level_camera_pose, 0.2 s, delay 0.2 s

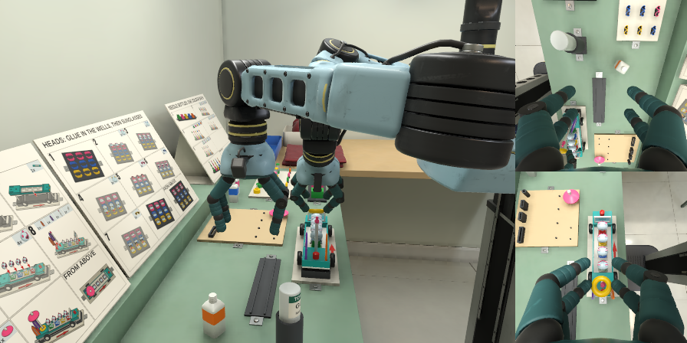R 122 288 756, 7 86 51, 99 1 -15, 28, tips 18 -22 131, 19 22 131, -19 23 131, -19 -22 131. L -17 249 565, 0 100 0, -99 0 14, 69, tips 19 43 131, 19 -43 131, -19 -43 131, -19 43 131. Base. Camera 450, 0 28 96, 100 1 0
R531572439507586551599501485028t500500500i500500500m500500500r500500500 L496562391500600500401500514069t500500500i500500500m500500500r500500500 B500500500

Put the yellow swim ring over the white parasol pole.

R531575439507586551599501485028m500494499r500506498 L496562391500600500401500514070
